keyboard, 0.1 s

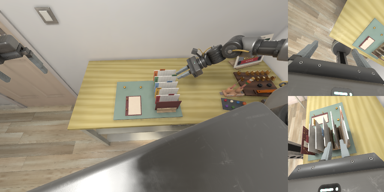R 210 501 470, -74 67 -4, -5 0 100, 25. L -424 293 281, 0 100 0, 94 0 34, 110. Base. Head -20 57. Camera 1455, 0 84 54, 100 0 0

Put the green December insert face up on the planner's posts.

R> a5 f5
